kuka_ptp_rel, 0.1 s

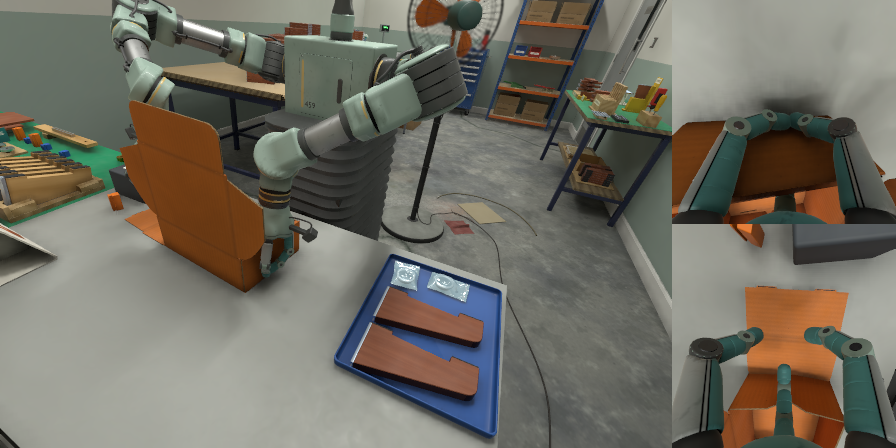R joints 112 36 -128 108 -109 79 75, 495 -231 81, 8 -12 -99, -86 49 -13, 54, tips 0 -35 147, 30 17 147, -30 17 147. L joints 103 25 -126 102 -112 64 91, 524 130 22, 17 -2 -99, 85 50 13, 9, tips 0 14 144, 7 4 139, -14 -5 144. Torso joints 259. Base. Camera 917 475 476, -75 -37 -55, -49 87 8

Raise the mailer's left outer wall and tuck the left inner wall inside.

R: PTP_REL {A1 -0.73, A2 -0.14, A3 -0.30, A4 -1.20, A5 0.21, A6 0.56, A7 -1.52}
R: GRIP(63.5)
R: SET_thumb({thumb_x 0.0, thumb_y -2.8, thumb_z 0.0})
R: SET_index({index_x 3.1, index_y 1.0, index_z 0.0})
R: SET_middle({middle_x -2.9, middle_y 1.6, middle_z 0.1})
L: PTP_REL {A1 -0.19, A2 -0.34, A3 0.02, A4 -2.17, A5 2.87, A6 1.74, A7 -3.99}
L: GRIP(0.0)
